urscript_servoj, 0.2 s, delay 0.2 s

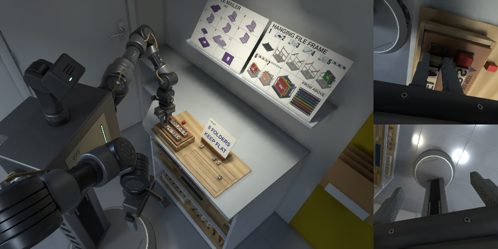R joints 143 16 -115 129 -50 34 -156, 370 -110 433, 0 0 -100, 0 -100 0, 110. L joints 56 102 -105 123 -45 -14 -110, 161 545 92, -4 -6 -100, 53 84 -7, 21. Torso joints 816. Camera 597 -426 1223, -20 65 -73, 94 33 3
servoj([2.4980, 0.2749, -2.0070, 2.2493, -0.8776, 0.5995, -2.7222]) # right
rq_move(0) # right
servoj([0.9708, 1.7814, -1.8294, 2.1485, -0.7869, -0.2456, -1.9151]) # left
rq_move(206) # left
set_torso([0.816])

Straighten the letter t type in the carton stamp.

servoj([0.9588, 1.7829, -1.8573, 2.1948, -0.7370, -0.3592, -1.9049]) # left
rq_move(218) # left
